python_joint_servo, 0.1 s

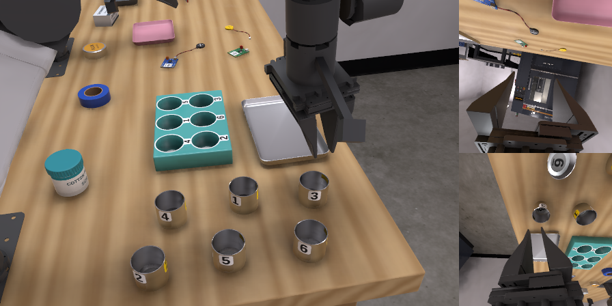R joints 9 34 67 73 83 -88, 504 -253 89, 9 14 -99, -99 -13 -11, 21. L joints -10 -36 150 9 70 -11, 352 300 109, 83 -20 -51, 22 98 -2, 75. Camera 330 -669 439, 10 77 -63, 99 -16 -4
right.servo_j([0.158, 0.594, 1.169, 1.267, 1.450, -1.544])
right.gripper.move(0.021)
left.servo_j([-0.169, -0.632, 2.616, 0.165, 1.228, -0.189])
left.gripper.move(0.075)

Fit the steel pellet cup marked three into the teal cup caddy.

right.servo_j([0.169, 0.686, 1.041, 1.362, 1.475, -1.621])
